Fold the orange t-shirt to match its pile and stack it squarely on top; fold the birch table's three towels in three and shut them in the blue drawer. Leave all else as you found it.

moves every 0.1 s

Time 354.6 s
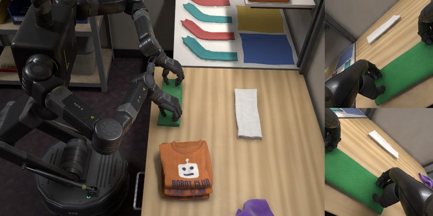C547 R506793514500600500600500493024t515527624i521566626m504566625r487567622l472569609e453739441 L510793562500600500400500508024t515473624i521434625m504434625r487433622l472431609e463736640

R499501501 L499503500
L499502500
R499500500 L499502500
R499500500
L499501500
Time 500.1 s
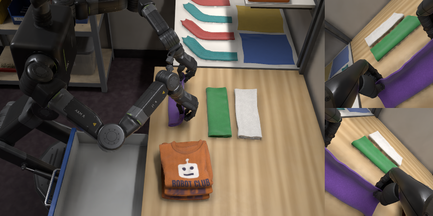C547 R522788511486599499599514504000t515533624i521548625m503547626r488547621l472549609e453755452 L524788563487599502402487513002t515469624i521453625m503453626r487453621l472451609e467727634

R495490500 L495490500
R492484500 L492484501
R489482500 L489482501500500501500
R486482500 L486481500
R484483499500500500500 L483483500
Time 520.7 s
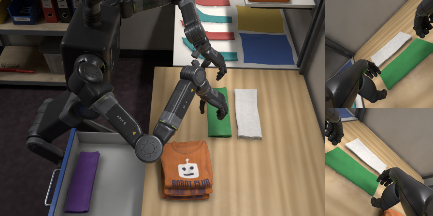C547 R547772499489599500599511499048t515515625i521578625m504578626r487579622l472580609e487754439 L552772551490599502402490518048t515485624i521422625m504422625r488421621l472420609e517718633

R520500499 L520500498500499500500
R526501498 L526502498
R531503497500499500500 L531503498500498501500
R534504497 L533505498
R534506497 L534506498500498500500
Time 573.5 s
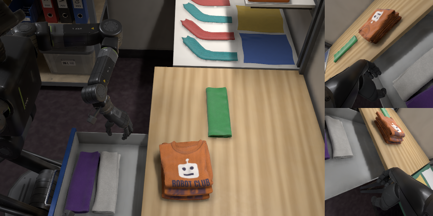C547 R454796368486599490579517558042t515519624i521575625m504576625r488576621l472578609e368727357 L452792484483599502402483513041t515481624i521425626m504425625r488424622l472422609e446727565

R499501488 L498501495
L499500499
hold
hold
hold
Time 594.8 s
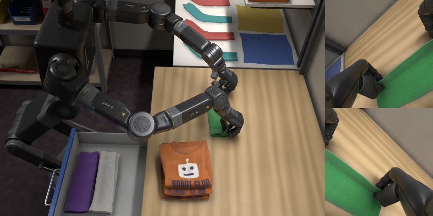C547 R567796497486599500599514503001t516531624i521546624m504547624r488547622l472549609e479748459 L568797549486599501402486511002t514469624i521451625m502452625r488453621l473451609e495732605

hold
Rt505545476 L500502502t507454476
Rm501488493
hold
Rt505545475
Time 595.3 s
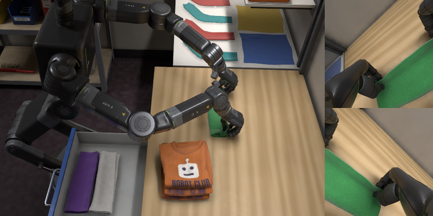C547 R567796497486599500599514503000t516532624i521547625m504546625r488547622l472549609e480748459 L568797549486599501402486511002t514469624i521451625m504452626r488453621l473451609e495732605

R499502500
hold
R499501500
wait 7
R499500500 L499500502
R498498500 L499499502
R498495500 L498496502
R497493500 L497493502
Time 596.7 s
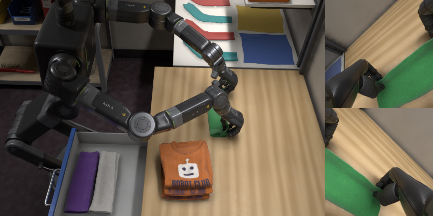C547 R566795497486599500599514503000t516532624i521547625m504546625r488547622l472549609e479748458 L568796549486599501402486511002t514468624i521451625m504452626r488453621l473451609e495731606

R497490500 L497490502
R497489500 L497489501
R497488500 L497488501
R497489500 L497489502
R497490500 L497489501
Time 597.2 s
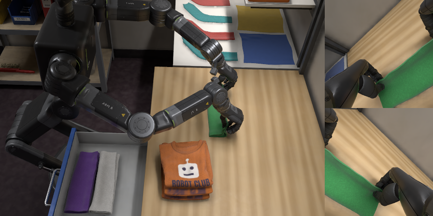C547 R565791497486599500599514503000t516532624i521547625m504546625r488547622l472549609e479746457 L567791549486599501402486511002t514468624i521451625m504452626r488453621l473451609e495729608

R497491501 L497491501
R498492501 L497492501
R498494501 L498494501
hold
R499498500
hold
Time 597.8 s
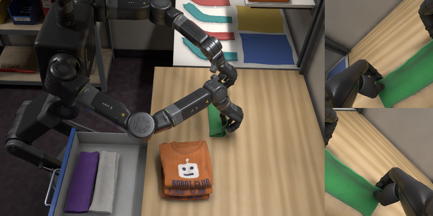C547 R565788497486599500599514503000t516532624i521547625m504546625r488547622l472549609e479745456 L567788549486599501402486511002t514468624i521451625m504452626r488453621l473451609e495727609

hold
L498499501
hold
hold
hold
hold
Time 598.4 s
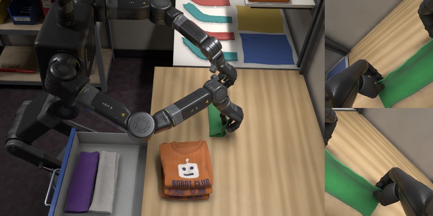C547 R565788497486599500599514503000t516532624i521547625m504546625r488547622l472549609e479745456 L567788549486599501402486511002t514468624i521451625m504452626r488453621l473451609e495727609

hold
hold
hold
hold
hold
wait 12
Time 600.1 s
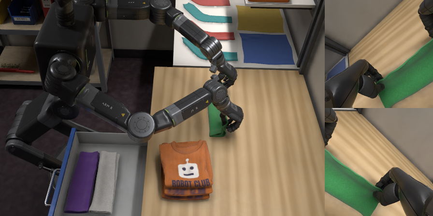C547 R565788497486599500599514503000t516533624i521547625m504546625r488547622l472549609e479745456 L567789549486599501402486511002t514468624i521451625m504452626r488453621l473451609e495727609

hold
hold
hold
hold
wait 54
R497494501 L498494501
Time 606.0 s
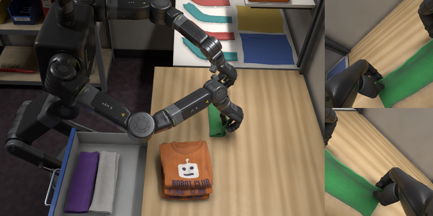C547 R565788497486599500599514503000t516533624i521547625m504546625r488547622l472549609e479745456 L567789549486599501402486511002t514468624i521451625m504452626r488453621l473451609e495727609

R496489501 L496489501
R493482501 L493482501
R491479501 L490479501
R487479501 L488478502
R485480501 L485479502e499487510
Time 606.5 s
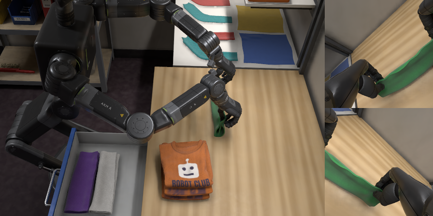C547 R562781497486599500599514503000t516533624i521547625m504546625r488547622l472549609e479743453 L563781549486599501402486511002t514468624i521451625m504452626r488453621l473451609e495723613

R481483503 L482482503e499487512
R479485503 L478486503
R475489505 L475489505
R473489505 L473489506
R471492507e492499488 L472491506
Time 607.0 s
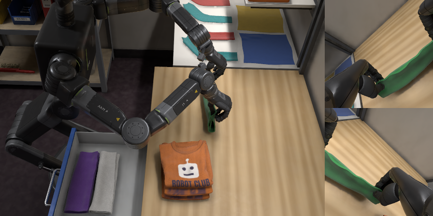C547 R551774499486599500599514503000t516533624i521547625m504546625r488547622l472549609e475743447 L553774551487599501401487511002t514468624i521451625m504452626r488453621l473451609e493719621

R471493507 L471493506
R472496506 L472496506
R473498506 L473498507
R473499506 L473499507
R473498507 L473499507e495496513
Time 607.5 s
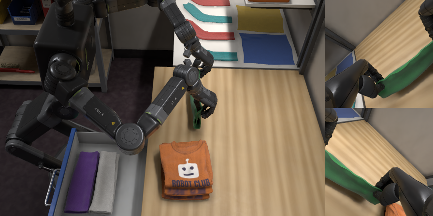C547 R537773501486599500599514503000t516533624i521547625m504546625r488547622l472549609e471744442 L539773554487599501401487511002t514468624i521451625m504452626r488453621l473451609e490718630

R473498507 L472499507
R473499507 L472498507
R474500507 L475499507
R477499506 L478499506
R482498505 L482499505
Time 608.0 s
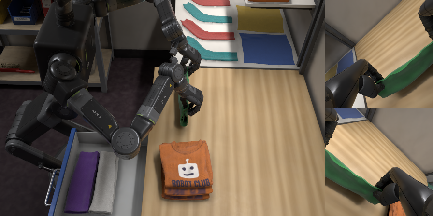C547 R524772505487599500599513503000t516533624i521547625m504546625r488547622l472549609e468746439 L526772557487599501401487511002t514468624i521451625m504452626r488453621l473451609e488717636

R487499504 L486499504
R493499502
R497499501 L497499501
hold
hold
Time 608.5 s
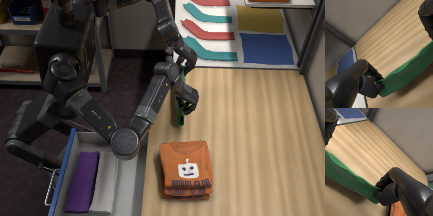C547 R521772506486599500599514503000t516533624i521547625m504546625r488547622l472549609e467746439 L523772558486599501402486511002t514468624i521451625m504452626r488453621l473451609e487717638

hold
hold
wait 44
B492500500
B477500500
B462500500
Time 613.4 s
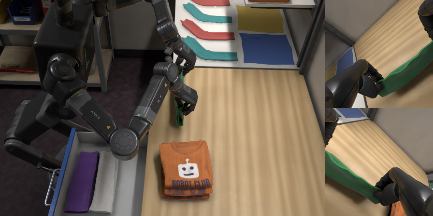C547 R519773506485599500599515503000t516533624i521547625m504546625r488547622l472549609e463746439 L520773558485599501402485511002t514468624i521451625m504452626r488453621l473451609e483717638

B455500499
B458500499
B471500500
B488499500
B495493500
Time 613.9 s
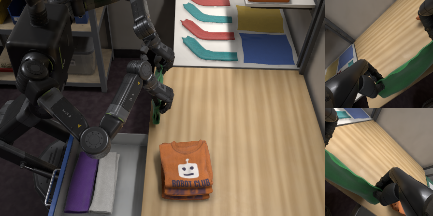C547 R497771506487599500599513502000t516533624i521547625m504546625r488547622l472549609e445746439 L499771559487599501401487511002t514468624i521451625m504452626r488453621l473451609e465717638

B492482500
B484470500
L491494495501501499500 B477460500
B472452500
B469448500
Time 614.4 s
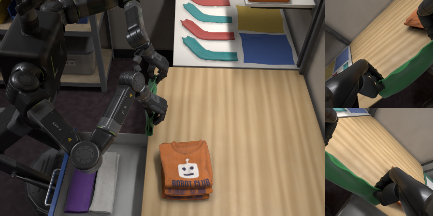C547 R491772492486599500599514502000t516533624i521547625m504546625r488547622l472549609e435746422 L492772545486599501402486512002t514468624i521451625m504452626r488453621l473451609e455716621

B469447500
B472451500
B475456500
B480465500
B486476500
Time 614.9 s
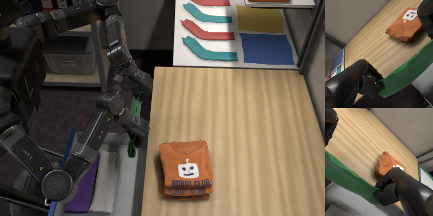C547 R473772464486599500599514503000t516533624i521547625m504546625r488547622l472549609e420746398 L475772516486599502402486511002t514468624i521451625m504452626r488453621l473451609e440717597

B493489500
hold
hold
hold
hold
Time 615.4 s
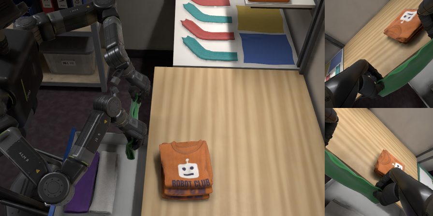C547 R472773463486599499599514503000t516533624i521547625m504546625r488547622l472549609e418746396 L474773515486599501402486511002t514468624i521451625m504452626r488453621l473451609e438717595

hold
hold
R499499501
hold
hold
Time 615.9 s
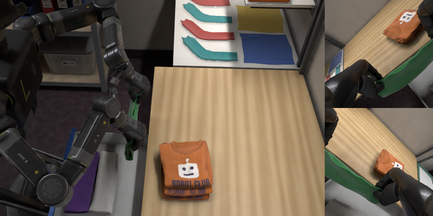C547 R472772462486599500599514502000t516533624i521547625m504546625r488547622l472549609e418746395 L473772515486599502402486512002t514468624i521451625m504452626r488453621l473451609e438717594

hold
hold
hold
hold
R498499495 L498499495
R496499489 L497499489
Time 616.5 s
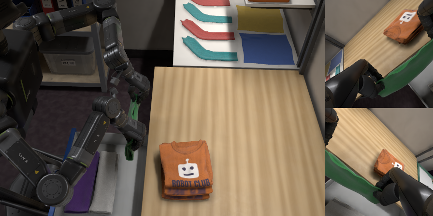C547 R472772462486599500599514502000t516533624i521547625m504546625r488547622l472549609e417746395 L473772514486599502402486511002t514468624i521451625m504452626r488453621l473451609e438717594

R494500481 L495500481
R493501475500500501500 L494501475
R492503471 L493503471500500501500
R492505470 L493505470
R492507471 L492507472
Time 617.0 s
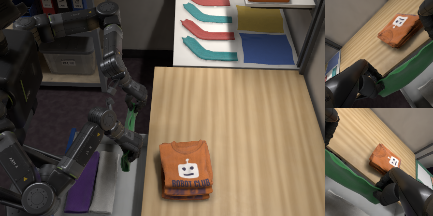C547 R469774449485599500599515502000t516533624i521547625m504546625r488547622l472549609e408745386 L471774502485599502402485512002t514468624i521451625m504452626r488453621l473451609e443718583

R492508473500500501500 L492508473500499501500e507502473
R492509475 L492509475
R492511477500500501500 L493511477500500501500
R493515478500500501500 L493516478
R493518479500500501500 L493519479500500501500
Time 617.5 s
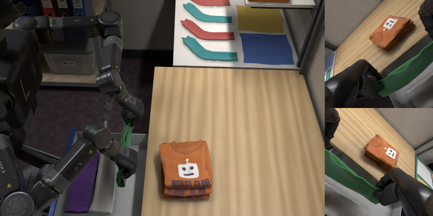C547 R465780436484599500599516503000t516533624i521547625m504546625r488547622l472549609e397744378 L467780488484599502402483511002t514468624i521451625m504452626r488453621l473451609e445721570

R493521480500500501500 L493522481500500501500
R493524481500500501500 L493524482
R494525484500500501500 L494526484499500501500
R495524487499500501500 L495524487e500513484
R496519491499500501500 L496519491500500501500
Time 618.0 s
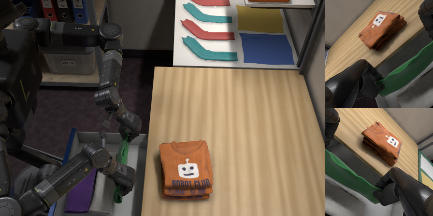C547 R462792427482598500598518503000t516533624i521547625m504546625r488547622l472549609e388744374 L465792479482598502402482511002t514468624i521451625m504452626r488453621l473451609e446729560

R496515494 L496514494
R498507497 L497507498
R498502499
hold
L500499501
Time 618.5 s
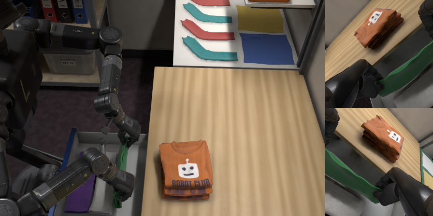C547 R461797425481598499598519503000t516533624i521547625m504546625r488547622l472549609e386745373 L464797477481598502402481511002t514468624i521451625m504452626r488453621l473451609e446731558

hold
hold
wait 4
L499499501
hold
hold
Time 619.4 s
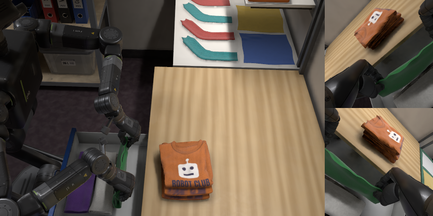C547 R462797425481598499598519503000t516533624i521548625m504546625r488547622l472549609e386745373 L464797477481598502402481511002t514468624i521451625m504452626r488453621l473451609e446731558

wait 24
R500501501 L500501501
R501503501 L501503501
R502505502 L502506501
R503507502500500499500 L503508501
R503509501 L503510501499500499500
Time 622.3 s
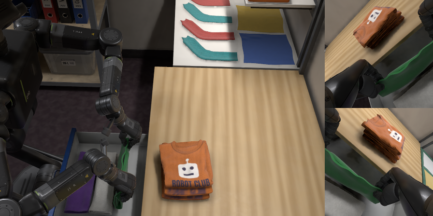C547 R463799425481598499598519503000t516533624i521548625m504546625r488547622l472549609e387746374 L465799477481598502402481511002t514468624i521451625m504452626r488453621l473451609e445732558

R502511500500500499500 L502511501
R501511501 L501511501
R500511501500500499500 L499512501500500499500
R499511501500500499500 L499512501
R498512501500500498500e497500499 L499512501500500498500
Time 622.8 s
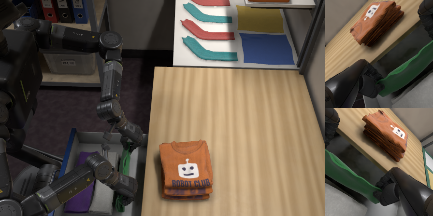C547 R464805425483598500598517503000t516533624i521548625m504546625r488547622l472549609e386748375 L466806477483599502402483511002t514468624i521451625m504452626r488453621l473451609e445736558

R499512501500500498500 L499512501
R500512501500500497500 L499512501499500497500
R500512501500500496500 L500511501499500496500e499504497
R500512501500500495500 L501511501499500495500
R501511500500500495500 L502511501499500495500
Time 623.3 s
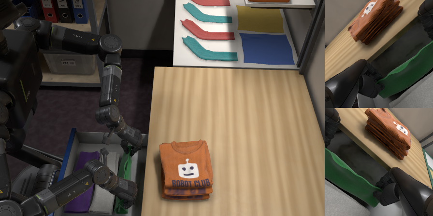C547 R464812425488599500599512503000t516533624i521548625m504546625r488547622l472549609e385750375 L466812477489599501401489511002t514468624i521451625m504452626r488453621l473451609e444739557

R502511500500500495500 L502512501499500495500
R503511501500500493500 L503511501499499494500
R503511501500500492500 L503511501499499492500
R504510500500500491500 L504511501499500491500
R505510500500500490500 L504510501499500490500
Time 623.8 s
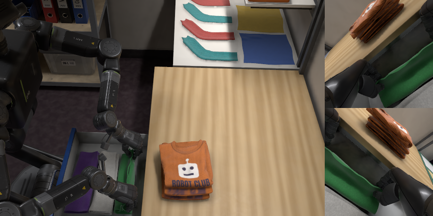C547 R466818425499600500600501503000t516533624i521548625m504546625r488547622l472549609e382753375 L468818477499600500401499511002t514468624i521450625m504451626r488453621l473451609e443744556

R505509500501500490500 L505509501499500490500m502515491
R504507501501500491500 L504508500499500491500i496527485
R503505501500500492500 L504506500499500493500e498504495
R502504501500500494500 L503503501499500494500r500501500
L501501501
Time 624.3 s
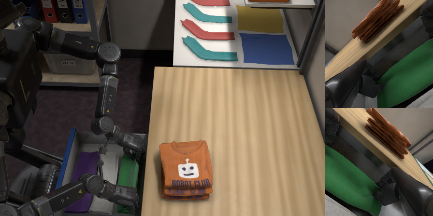C547 R469822425514599501599486503000t516533624i521548625m504547625r488547622l472549609e379756376 L472822477514599498402514511002t514467624i522449626m503451627r487452622l473451609e441747554

hold
hold
hold
hold
R500500500499500499500t505543477i497476486m502488493l500501500 L500499501500500499500t507457477i496527485m502515491
R500499500499500498500t503533485i498486493m501497496r499507501l498506501 L500499501500500498500t505467486i498516492m501506495r500494501l498494501
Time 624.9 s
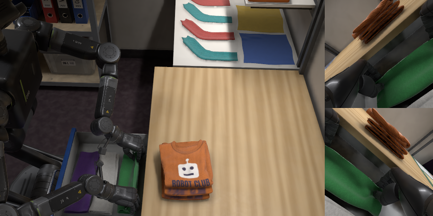C547 R470822425516599501599484503000t516534624i521548625m504547625r487547622l472549609e378756376 L472822477516599498402516511002t514467624i522449626m504450627r487452622l473451609e441747554

R499499500500501498500t500508497i500507500m500512500r500514501l498516502 L500498501500500498500t502492497i499493500m500489498r500487501l497482501
R499499500500501498500t499488501i500520501m500523500r499523501l500522500 L499498501500500498500t501512501i500481500m500482499r500477500l500476500
R499498501500500498500t498484501i499522499m501520500r500517500 L500498501500500498500t501517501i501480499m501479499r500483500l501482499
R500498501500500497500t499481501i499520498m501517500r501509499 L500498501499500497500t501519501i501483498r501491499
R499498501t499486500i500509499m500507500r501506499l501506499 L499498501t500511500i500493499m500493500r500494499l501496499
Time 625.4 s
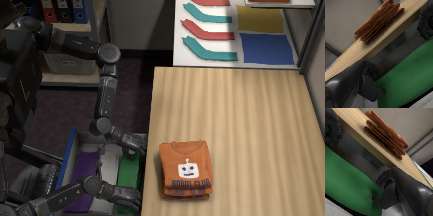C547 R470822425520598501598480502038t515521624i521575625m504573625r487570622l472572609e377757376 L472822477520598497403520511039t515480624i521425625m504426625r488430622l472426609e441747554

R499498501499500498500t499490499i500501500m500502500 L499498501500500498500t500507500i500499500m500499500
R499498501499500498500t499493500i500498501l501503500 L499498501500500498500i500502501m500501500
R499499501500500497500 L499498501500500497500t500502500r500499500
R500498500t500498501 L499498501t499500500i500501500
R499498500500500498500t500500501 L500498501500500498500t499499500
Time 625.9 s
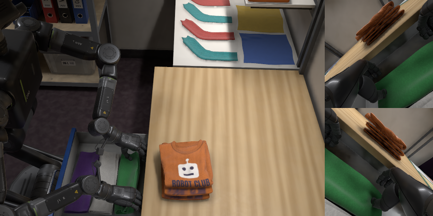C547 R470821425523597501597477502044t515515624i521574625m504573625r488574622l473576609e376757376 L472821477523597498403523511042t516484624i521427626m504427625r487426622l473424609e441748554

R499498500499500498500t500501501 L500497501499500498500
R499499501499500497500t500502500 L500497501499500497500t499498501
R500499501500500498500t500503500 Lt499498501
Lt499497500
Rt500503500
Lt500498500m500498500
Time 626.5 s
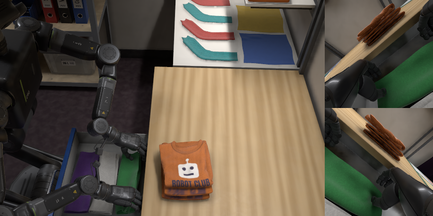C547 R470821425526597500597474502040t515519624i521574625m504573625r488574622l473576609e375758376 L472821477526597497404526511038t515480624i521427625m504428625r487426622l473424609e441748554

Rt499502500 Lt500499500
hold
Rt499501500
Lm500497500
hold
R498498501 L498497501
R496496501 L496496501
R494494500t500500501 L494493501
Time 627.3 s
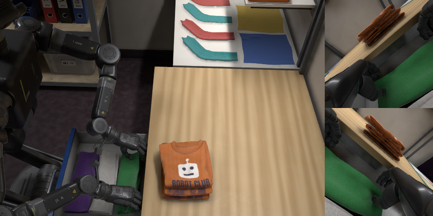C547 R469820425526597500597474502038t514521624i521574625m504573625r488574622l473576609e374758376 L471820477526597497404526511038t515479624i521427625m504426625r487426622l473424609e441748554

R492492501 L492491501m500498500
R491489501 L491489501e503493498
R491487502 L491488501m500500501
R491485501t501499499 L491486501m500502500
R492484501 L492485501
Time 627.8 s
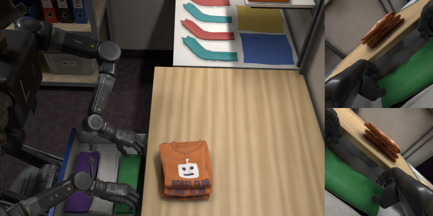C547 R465815425526597500597474502038t515521625i521574625m504573625r488574622l473576609e372754373 L467814477526596497404526511038t515479624i521427625m504426626r487426622l473424609e442745555

R493484501 L493485501
R494484502 L494485501
R496484501500500502500 L496484501501500502500
R498484500500500505500 L497484501501500505500
R500483500500500507500 L498484501501500507500e504486502
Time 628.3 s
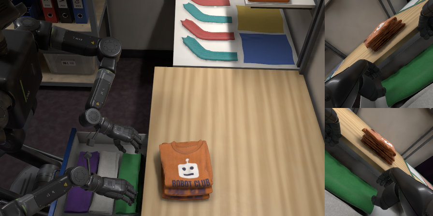C547 R463807425522598500598478502039t515520624i521574625m504573625r488574622l473576609e372749371 L465807478522598498403522511037t515479624i521427625m504426625r487426622l473424609e443742556

R499484500499500508500 L499484502501500509500
R499483500499500509500 L500483502501500509500
R499483500500500510500 L499483502501500510500
R500484500500500509500 L499484502501500509500
R500485500500500508500 L500486502501500508500
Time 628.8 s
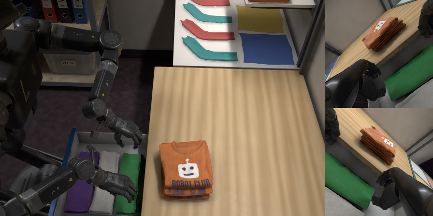C547 R462800425506600500600494502039t515520624i521574625m504573625r488574622l473576609e376745370 L464799478506600500401506511037t515479624i521427625m504427625r487426622l473424609e445736559

R500488500500500507500e508493500 L501488502501500507500
R500490500500500505500 L501490502500500505500
L500494502500500503500
R499497501
hold
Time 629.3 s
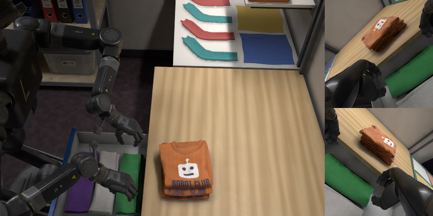C547 R462797424501600500600499503039t515520624i521574625m504573625r488574622l473576609e378743371 L465797479500600500401500511037t515479624i521427625m504427625r487426622l473424609e445733560

hold
hold
R498499500500500498500t500503500i500497500m500497500r500497500l500497500 L498499502t500496500i500504500m500504500r500504500l500504500
R497498499500500495500t500511498i500494499m500497499 L498499504500501500500t501489498i500505499m500503499
R495496499500501492500t500501500i500498500m500498500r500498500l500499500 L498498506500502500500t500498500i500502500m500502500r500502500l500502500
R492495499499502489500t500507499i500495499m500498500l500499500 L498498507500503500500t501492498i500504499m500502499r500501500l500501500
